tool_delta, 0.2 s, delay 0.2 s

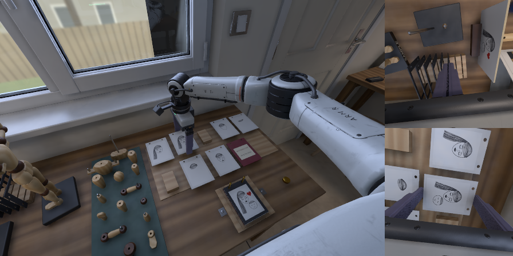R -39 517 453, 0 100 0, -41 0 91, 123. L -645 455 155, -5 100 9, -89 0 -46, 2. Base. Camera 570, 0 70 71, 100 0 0

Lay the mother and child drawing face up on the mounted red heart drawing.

R474423467504500500496 L491499399500499501498 B500500500
